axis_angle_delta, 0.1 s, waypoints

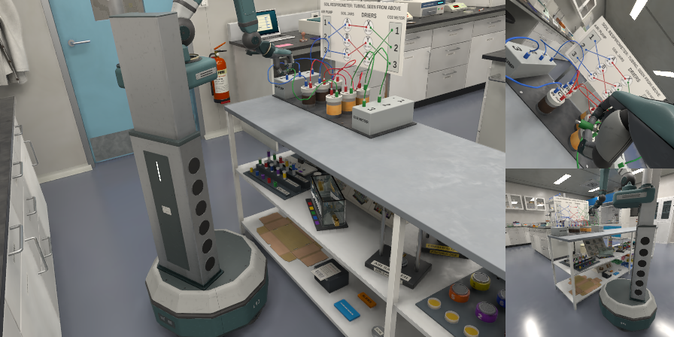R 458 -215 1011, 22 -22 -95, 88 -38 29, 2, tips 18 34 106, 19 57 108, 7 45 63. Base. Camera -1044 -1131 1437, 71 55 -44, 58 -81 -8

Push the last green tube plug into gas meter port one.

position: -1.8 -6.0 1.9; rotation: -0.91 0.29 0.31 18.9; gripper: 0.1; thumb: 0.1 1.3 -0.7; index: 0.2 -1.2 -0.7; middle: 0.0 -0.1 0.0
base: 0.0 0.0 0.0
